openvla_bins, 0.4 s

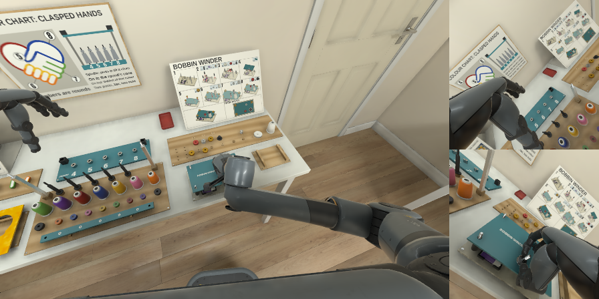R -11 100 674, 0 62 79, -32 -74 58, 7, tips 17 29 108, 25 61 109, 6 44 68, -13 40 60. L -435 -52 449, -1 62 79, 9 78 -61, 96, tips 17 13 122, 29 -106 123, 6 -107 125, -18 -107 121. Base. Head -5 52. Camera 646, 0 -62 -79

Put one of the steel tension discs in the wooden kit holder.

128 109 105 128 128 128 0 128 128 128 128 128 128 128 128 126 128 129 128 128 128 128 128 128 128 255 128 128 128 128 128 128 128 128 128 128 128 128 128 128 128 128 128
